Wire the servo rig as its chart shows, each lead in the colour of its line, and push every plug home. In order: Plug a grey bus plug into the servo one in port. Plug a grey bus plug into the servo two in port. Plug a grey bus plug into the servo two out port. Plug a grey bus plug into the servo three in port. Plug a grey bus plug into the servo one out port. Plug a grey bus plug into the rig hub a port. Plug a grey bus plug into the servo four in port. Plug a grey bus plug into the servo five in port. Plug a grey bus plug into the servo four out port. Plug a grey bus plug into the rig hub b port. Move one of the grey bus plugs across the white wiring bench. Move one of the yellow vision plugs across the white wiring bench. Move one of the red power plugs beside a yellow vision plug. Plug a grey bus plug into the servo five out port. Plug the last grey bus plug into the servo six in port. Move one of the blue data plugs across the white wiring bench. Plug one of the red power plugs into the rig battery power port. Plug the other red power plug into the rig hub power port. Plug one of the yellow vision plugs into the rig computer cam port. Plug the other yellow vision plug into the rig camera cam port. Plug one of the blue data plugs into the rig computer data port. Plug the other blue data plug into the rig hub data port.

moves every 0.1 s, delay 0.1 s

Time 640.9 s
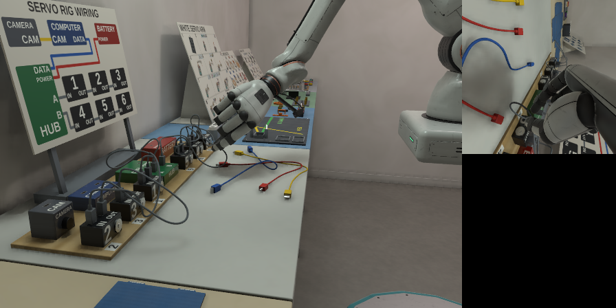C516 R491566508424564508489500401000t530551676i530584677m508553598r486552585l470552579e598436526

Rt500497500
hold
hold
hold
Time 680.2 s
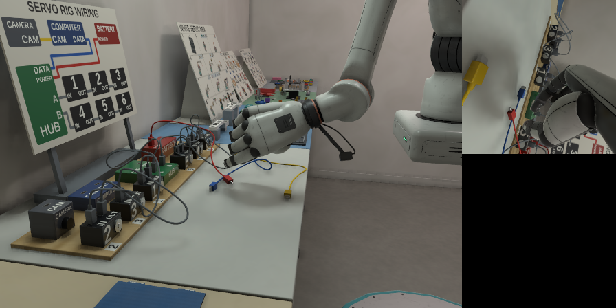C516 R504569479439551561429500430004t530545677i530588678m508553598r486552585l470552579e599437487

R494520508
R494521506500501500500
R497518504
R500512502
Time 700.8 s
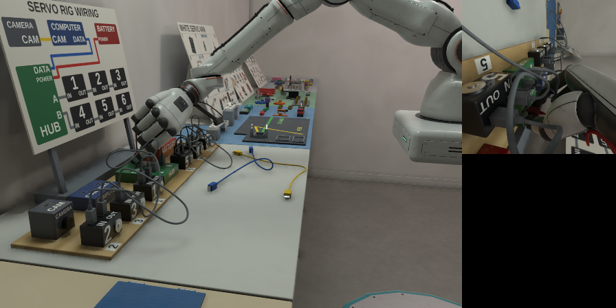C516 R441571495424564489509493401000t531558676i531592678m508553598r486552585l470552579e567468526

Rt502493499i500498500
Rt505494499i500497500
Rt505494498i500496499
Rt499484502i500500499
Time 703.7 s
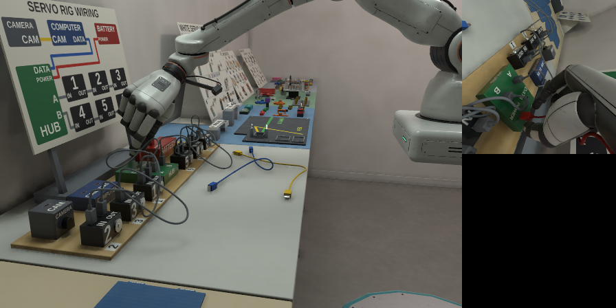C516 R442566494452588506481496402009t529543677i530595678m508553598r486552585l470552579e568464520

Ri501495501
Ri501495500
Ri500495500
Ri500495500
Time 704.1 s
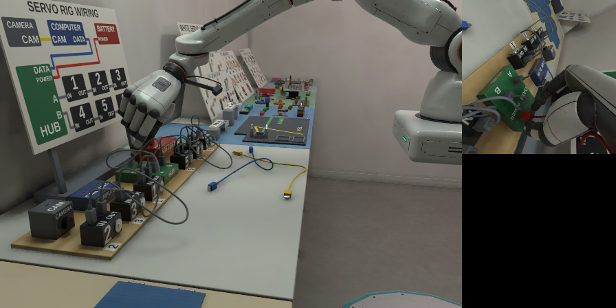C516 R442566494452588506481496402005t530545677i531590679m508553598r486552585l470552579e568464520

Ri500495500
Ri500495500
Ri499495500
Ri499495500
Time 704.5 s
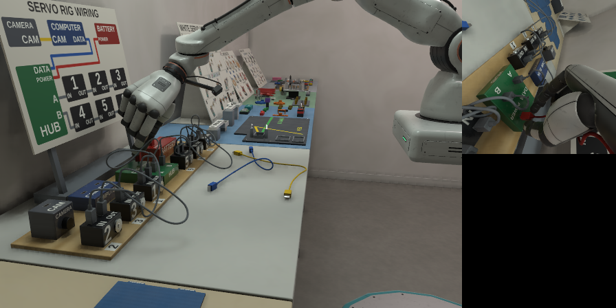C516 R442566494452588506481496402002t529545677i531584679m508553598r486552585l470552579e568464520

Ri499494499
Ri499492498
hold
hold
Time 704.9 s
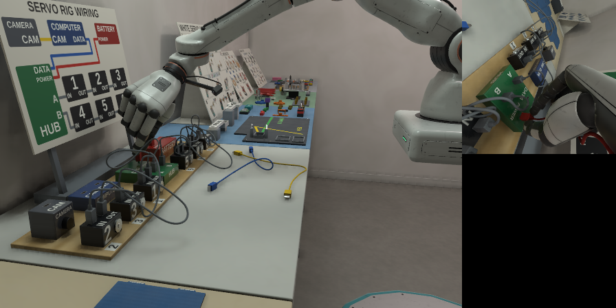C516 R442566494452588506481496402000t529545677i530579679m508553598r486552585l470552579e568464520

hold
hold
hold
hold
hold
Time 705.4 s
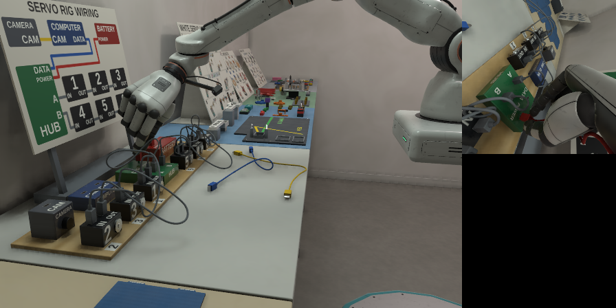C516 R442566494452588506481496402000t529545677i529577679m508553598r486552585l470552579e568464520

Ri500505501
Ri499505501
Ri499505501
Ri499505500
Ri500505500
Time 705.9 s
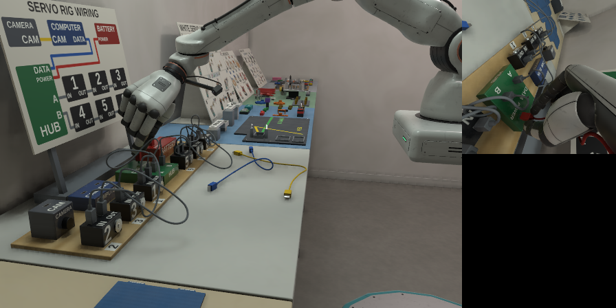C516 R442566494452588506481496402001t529545677i528583680m508553598r486552585l470552579e568464520

Ri501504500
Ri501501499
hold
Ri501499499
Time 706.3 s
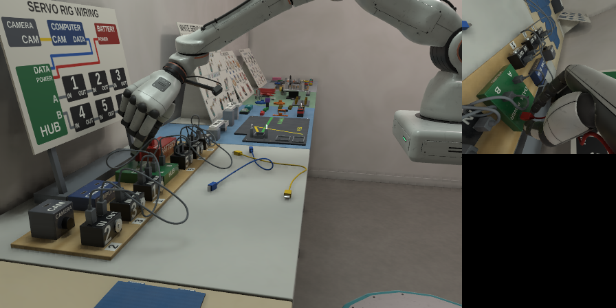C516 R442566494452588506481496402003t529545677i529587679m508553598r486552585l470552579e568464520

hold
hold
R499497503
R497495506
hold
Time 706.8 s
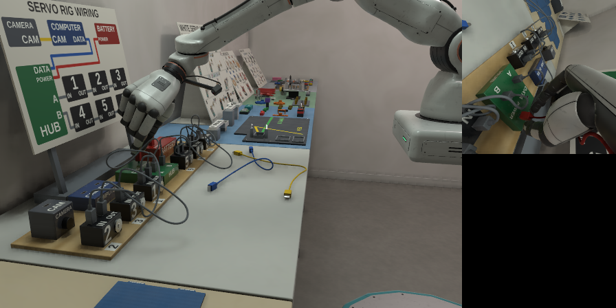C516 R441565495452588506481496402003t529545677i530586678m508553598r486552585l470552579e568465521

hold
R501499500
hold
Rt497503500i500498500
Rt501515498i500489496
Rt501515498i500489496
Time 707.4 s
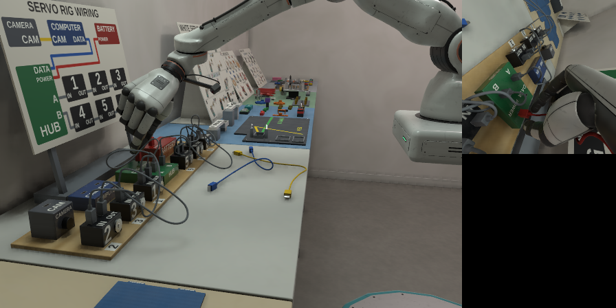C516 R441565496452588506481496402000t528547677i530585678m508553598r486552585l470552579e568465521

Rt502513498i500489496
Rt502510498i499489496
Rt503515495
Rt503519492i499489495
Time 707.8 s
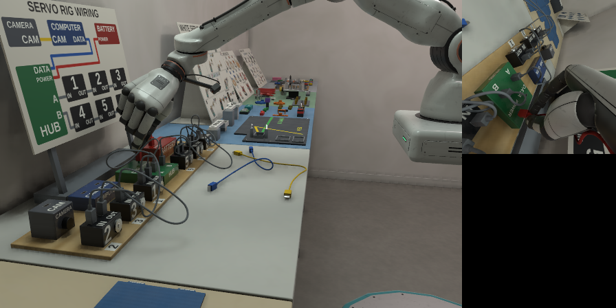C516 R441565496452587506481496402000t529557677i530579676m508553598r486552585l470552579e568465521

Rt503521491
Rt504523490
Rt504526488
hold
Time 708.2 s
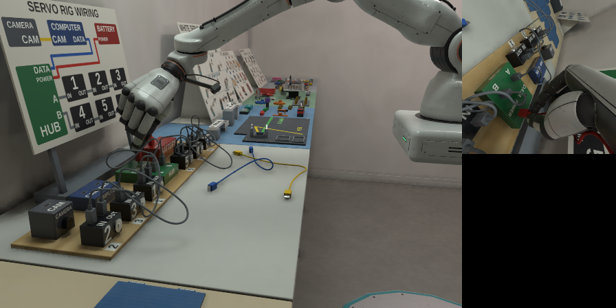C516 R441565496452588506481496402000t530560675i531580676m508553598r486552585l470552579e568465521

hold
R501499498
R501499495
R501501496
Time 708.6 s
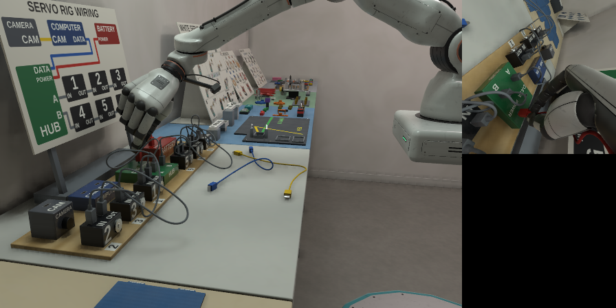C516 R441565495452588506481496402000t530561675i531581676m508553598r486552585l470552579e568465520

R501504499
R501505501
R502507501
R502508501
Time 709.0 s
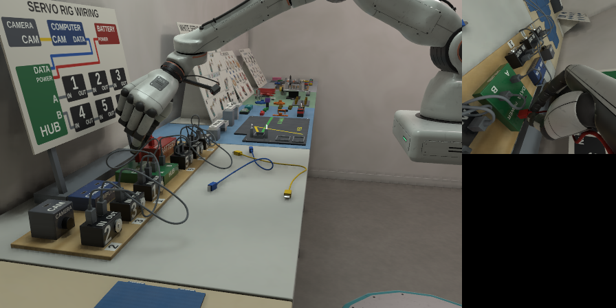C516 R441566494452587506481496402000t530562674i531582676m508553598r486552585l470552579e568465520

R502510501t501501500
R502512501t502501501
R503513501t501502501
Rt501506499
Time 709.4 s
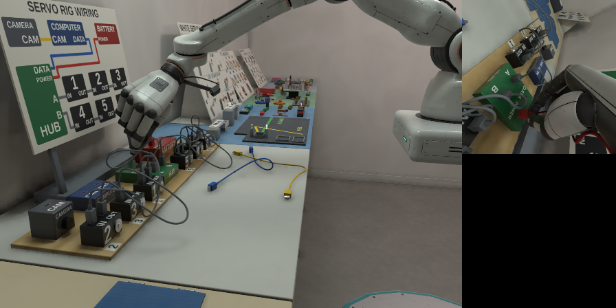C516 R441567494452587506481496402000t528558676i530578675m508553598r486552585l470552579e567467520

Rt502511497
Rt503515495
hold
R502509501
hold
R502508501
R502505501
R502503501
